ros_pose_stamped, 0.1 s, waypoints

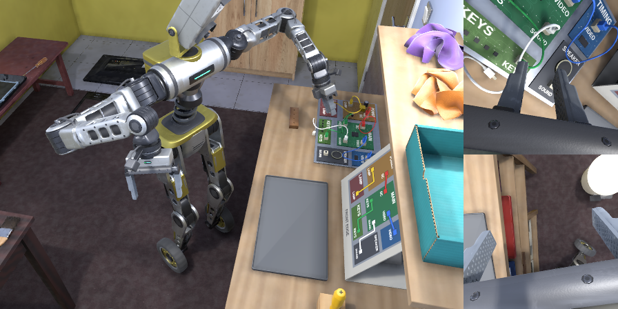R 397 -433 341, 27 -16 -95, -73 -68 -9, 110. L 417 411 145, 45 6 -89, 81 -45 38, 30. Base. Camera 1020 -787 1167, -49 51 -70, 72 69 0
right_pose: {position: {x: 0.3973, y: -0.4331, z: 0.3406}, orientation: {x: 0.903, y: -0.401, z: 0.156, w: 0.019}}
right_gripper: {position: 0.1100}
left_pose: {position: {x: 0.4174, y: 0.4108, z: 0.1449}, orientation: {x: 0.825, y: 0.515, z: 0.214, w: 0.097}}
left_gripper: {position: 0.0298}
base: {forward: 0.0000, left: 0.0000, turn_left: 0.000}

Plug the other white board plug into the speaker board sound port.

right_pose: {position: {x: 0.3976, y: -0.4324, z: 0.3407}, orientation: {x: 0.904, y: -0.400, z: 0.152, w: 0.020}}
left_pose: {position: {x: 0.4036, y: 0.4164, z: 0.1491}, orientation: {x: 0.768, y: 0.610, z: 0.124, w: 0.150}}
